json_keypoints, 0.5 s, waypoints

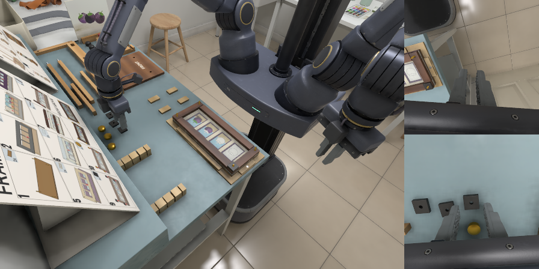R 562 -210 46, 0 0 -100, 1 100 0, 35. L 305 329 215, 1 0 -100, 35 94 0, 13. Base. Camera 742 344 634, -47 -44 -77, -74 67 7
{"right": {"points": [562.2, -210.3, 165.5, 561.4, -237.7, 45.5, 561.8, -182.9, 45.5]}, "left": {"points": [303.6, 328.8, 335.4, 310.4, 344.1, 215.4, 299.1, 313.5, 215.3]}, "base": [0.0, 0.0, 0.000]}

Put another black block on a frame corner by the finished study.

{"right": {"points": [561.8, -210.5, 135.4, 561.7, -236.3, 15.4, 561.7, -184.5, 15.4]}, "left": {"points": [303.7, 328.9, 335.3, 310.5, 344.1, 215.3, 299.2, 313.6, 215.2]}, "base": [0.2, 0.0, 0.000]}
